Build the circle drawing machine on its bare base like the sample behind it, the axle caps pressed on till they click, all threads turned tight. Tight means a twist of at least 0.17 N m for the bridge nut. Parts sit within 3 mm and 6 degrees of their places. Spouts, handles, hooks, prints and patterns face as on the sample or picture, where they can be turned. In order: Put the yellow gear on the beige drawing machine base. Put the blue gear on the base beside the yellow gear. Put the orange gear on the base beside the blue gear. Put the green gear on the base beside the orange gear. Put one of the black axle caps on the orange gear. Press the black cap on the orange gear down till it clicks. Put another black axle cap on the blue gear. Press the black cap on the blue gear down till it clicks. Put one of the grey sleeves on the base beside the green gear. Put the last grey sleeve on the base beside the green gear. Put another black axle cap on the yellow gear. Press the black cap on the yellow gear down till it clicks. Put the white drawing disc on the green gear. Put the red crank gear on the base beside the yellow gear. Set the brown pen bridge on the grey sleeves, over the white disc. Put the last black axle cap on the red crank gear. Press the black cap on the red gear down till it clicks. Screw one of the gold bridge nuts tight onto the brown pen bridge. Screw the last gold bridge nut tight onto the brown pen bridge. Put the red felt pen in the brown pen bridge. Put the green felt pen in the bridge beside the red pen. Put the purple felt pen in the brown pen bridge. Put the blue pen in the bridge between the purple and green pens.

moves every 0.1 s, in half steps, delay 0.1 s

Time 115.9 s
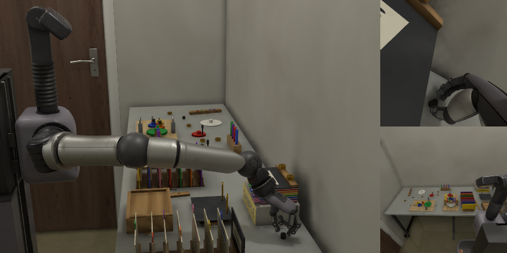C518 R559658518500600500592500461018t512524604i520556605m506554605r492534555e464600516

Rt500504500i500495500m500495500
Rt500504500i499495500m500495500
Rt500500501i499495500m499500500
Rt500499500i500495500
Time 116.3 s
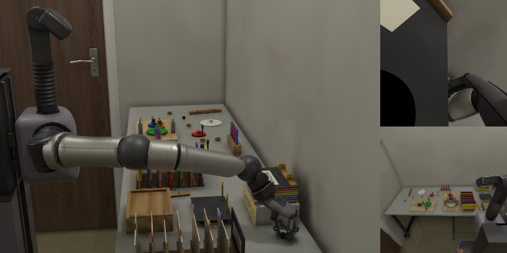C518 R559661518500600500592500461010t513527605i520550605m506550606r492534555e464601516

Ri500495500
Rt500504499i500499500m500499500
Rt501510498i499499499m500497499r500500499
Rt501508498r500500498
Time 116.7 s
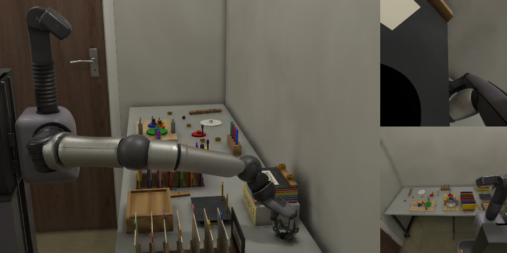C518 R559661518500600500592500461010t512526605i520547606m505550605r492534555e464601516

R499496503i499498499r500500497
Ri499496499m500496499
Rt501507498m500496498r500500498
Rr500500498
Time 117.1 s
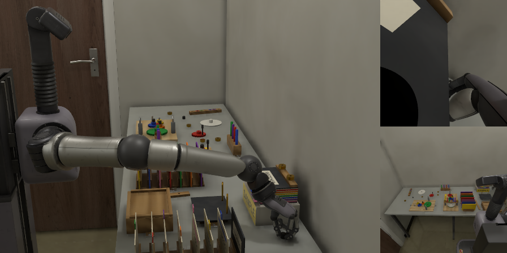C518 R559661518500600500592500461008t513528604i520548606m505550605r492534553e464601517

Rr500500498
Rt500507498m500497499r500501498
R498490501
R497476502
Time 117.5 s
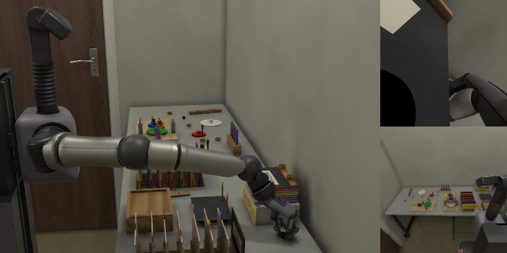C518 R559661518500600500592500461008t513528604i520548606m505549605r492534550e464601517

R497450502
R497422502
R498402501
R498390501
